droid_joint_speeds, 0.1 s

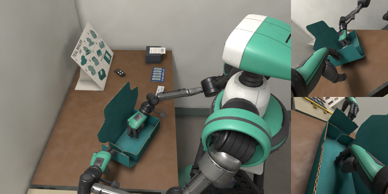R joints 25 19 -43 91 51 -52 -31, 454 40 15, 7 17 -98, 41 89 18, 0, tips 14 51 117, 24 44 123, 3 52 123, -10 42 60, -22 41 54. L joints 22 30 3 77 87 -94 -82, 472 265 94, 7 -38 -92, -17 91 -38, 57, tips 15 -10 124, 24 -83 125, 6 -83 125, -10 -40 66, -21 -40 59. Torso joints 316. Base. Camera 107 677 1028, 29 -65 -71, -92 -39 -2

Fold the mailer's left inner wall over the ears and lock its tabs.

[0.00, 0.00, 0.00, 0.00, 0.00, 0.00, 0.00, 1.00, 0.000, 0.000, 0.000, 0.000, 0.000, 0.000, 0.000, 0.000, 0.000, 0.000, 0.000, 0.000, 0.000, 0.000, 0.000, -0.08, -0.21, 0.00, -0.01, 0.14, 0.05, -0.06, 0.40, 0.000, 0.000, 0.000, 0.000, 0.000, 0.000, 0.000, 0.000, 0.000, 0.000, 0.000, 0.000, 0.000, 0.000, 0.000, 0.000, 0.000, 0.000, 0.00]
